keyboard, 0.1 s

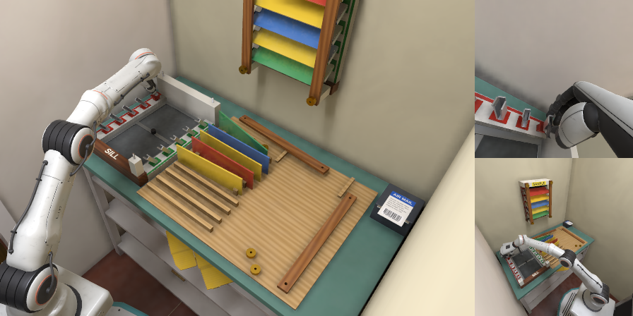R -328 932 1288, 19 93 31, -53 -17 83, 9, tips 22 51 176, 34 86 178, 9 77 175, -15 61 80, -31 60 72. Base. Camera 1034, 1 72 70, 100 -2 0

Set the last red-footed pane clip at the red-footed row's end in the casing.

> f1 w1 x9
